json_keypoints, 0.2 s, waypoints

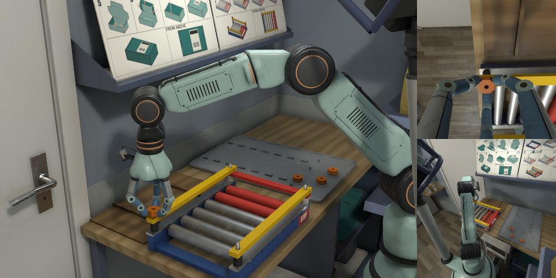R 496 275 959, 0 0 -100, -66 -75 0, 26, tips 0 -21 146, 18 10 146, -18 11 146. Base. Camera -49 1118 1527, 40 -84 -37, -90 -43 -1
{"arm": {"points": [495.9, 274.7, 1079.4, 511.4, 291.7, 959.4, 481.0, 257.5, 959.4], "thumb": [0.0, -20.8, 146.2], "index": [18.5, 10.0, 145.6], "middle": [-17.8, 10.7, 145.7]}, "base": [0.0, 0.0, 0.000]}

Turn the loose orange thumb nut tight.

{"arm": {"points": [494.6, 275.4, 1080.4, 511.8, 292.0, 960.4, 477.9, 258.5, 960.3], "thumb": [0.0, -22.9, 146.2], "index": [20.6, 11.4, 145.6], "middle": [-19.8, 12.2, 145.6]}}
